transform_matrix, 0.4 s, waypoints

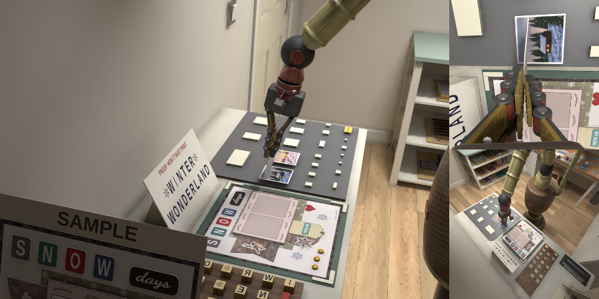R 628 53 115, 16 -1 -99, -99 1 -16, 0. Base. Camera 415 1258 729, 24 -86 -45, -96 -29 4
matrix: -0.007 -0.987 0.160 0.628 -1.000 0.006 -0.011 0.053 0.010 -0.160 -0.987 0.115; gripper: 0.000
base: 0.000 0.000 0.000

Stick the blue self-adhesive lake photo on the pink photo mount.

matrix: -0.001 -0.967 0.256 0.649 -1.000 0.000 -0.004 0.218 0.004 -0.256 -0.967 0.113
